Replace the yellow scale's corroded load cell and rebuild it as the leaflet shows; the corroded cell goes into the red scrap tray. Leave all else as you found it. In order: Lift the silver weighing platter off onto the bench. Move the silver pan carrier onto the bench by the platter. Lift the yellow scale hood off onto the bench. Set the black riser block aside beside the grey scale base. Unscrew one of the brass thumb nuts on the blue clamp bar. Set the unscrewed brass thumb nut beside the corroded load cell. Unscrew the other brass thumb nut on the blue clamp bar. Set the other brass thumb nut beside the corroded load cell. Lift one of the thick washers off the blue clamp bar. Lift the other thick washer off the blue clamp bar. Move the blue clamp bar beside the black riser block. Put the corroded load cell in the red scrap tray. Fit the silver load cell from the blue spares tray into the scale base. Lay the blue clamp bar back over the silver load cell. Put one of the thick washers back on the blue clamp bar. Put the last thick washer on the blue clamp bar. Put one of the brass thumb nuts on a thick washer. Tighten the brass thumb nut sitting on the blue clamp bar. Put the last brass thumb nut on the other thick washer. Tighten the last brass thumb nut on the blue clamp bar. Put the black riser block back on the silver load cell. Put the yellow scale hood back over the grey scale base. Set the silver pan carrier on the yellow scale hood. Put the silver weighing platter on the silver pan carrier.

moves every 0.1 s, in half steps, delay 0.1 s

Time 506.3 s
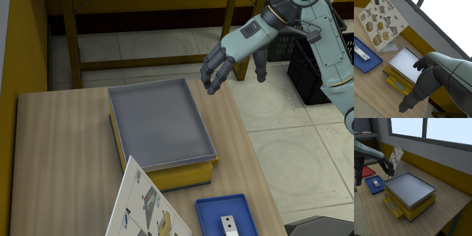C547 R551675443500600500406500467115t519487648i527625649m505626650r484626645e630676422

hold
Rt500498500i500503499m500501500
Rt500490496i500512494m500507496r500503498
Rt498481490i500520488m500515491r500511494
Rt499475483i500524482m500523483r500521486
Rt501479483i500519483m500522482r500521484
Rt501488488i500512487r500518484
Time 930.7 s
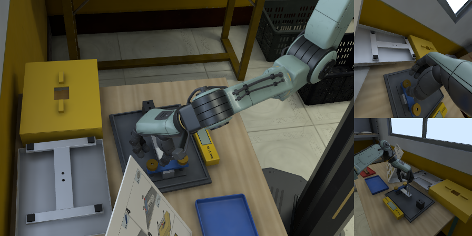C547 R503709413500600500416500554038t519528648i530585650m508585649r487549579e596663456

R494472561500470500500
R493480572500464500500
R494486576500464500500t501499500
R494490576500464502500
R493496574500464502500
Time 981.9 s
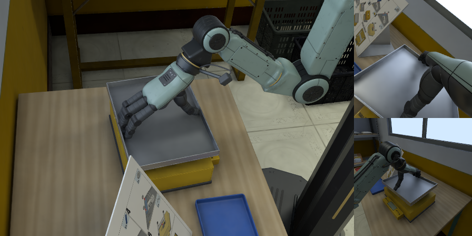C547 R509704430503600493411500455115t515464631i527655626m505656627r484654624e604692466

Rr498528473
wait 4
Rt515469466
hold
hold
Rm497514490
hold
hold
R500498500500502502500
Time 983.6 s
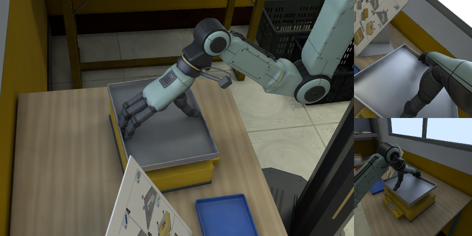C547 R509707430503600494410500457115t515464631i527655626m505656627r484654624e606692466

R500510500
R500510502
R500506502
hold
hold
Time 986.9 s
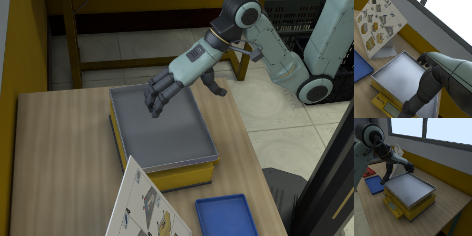C547 R523688434503600494409500458115t519463631i527649633m505649633r484650628e607692467

done
